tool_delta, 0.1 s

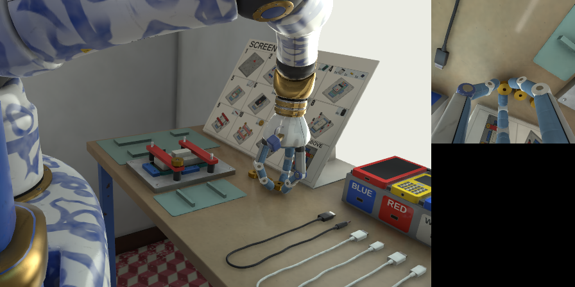R 152 339 701, 0 100 -1, -57 0 82, 19, tips 0 -15 146, 16 10 146, -16 9 146. Base. Camera 359, 2 35 94, 100 -6 0

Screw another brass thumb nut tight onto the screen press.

R509515479500500481485t500508496i490494495m510494495 B500500500
